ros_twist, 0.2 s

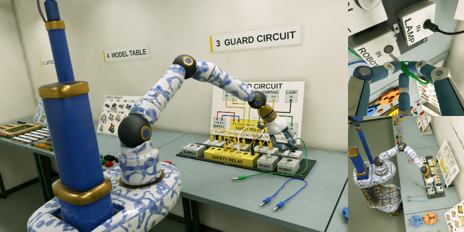R 625 -323 858, 36 -40 -84, 58 -61 53, 13, tips 0 -19 146, 11 4 146, -13 3 147. Base. Camera -554 -710 1322, 74 63 -24, 63 -77 -12

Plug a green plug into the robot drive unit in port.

twist: {linear: {x: 0.006, y: -0.005, z: -0.015}, angular: {x: 0.00, y: 0.00, z: 0.00}}
gripper: {position: 0.000}
thumb: {thumb_x: 0.000, thumb_y: 0.000, thumb_z: 0.000}
index: {index_x: 0.000, index_y: 0.000, index_z: 0.000}
middle: {middle_x: 0.000, middle_y: 0.000, middle_z: 0.000}
cmd_vel: {linear: {x: 0.000, y: 0.000}, angular: {z: 0.00}}
